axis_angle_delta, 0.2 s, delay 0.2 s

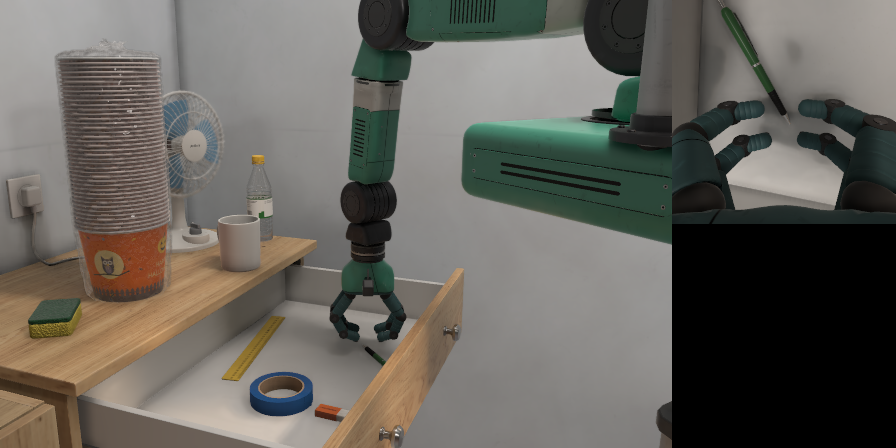R 517 63 29, 0 0 -100, 51 86 0, 30, tips 18 -25 131, 18 21 131, -18 21 131, -18 -21 131. Camera -362 634 496, 84 -49 -24, -50 -87 0

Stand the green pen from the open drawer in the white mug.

position: -0.5 -0.9 0.0; gripper: 1.3; thumb: 0.0 0.9 -0.3; index: 0.0 -1.2 -0.5; middle: 0.0 -1.2 -0.5; ring: 0.0 1.2 -0.5
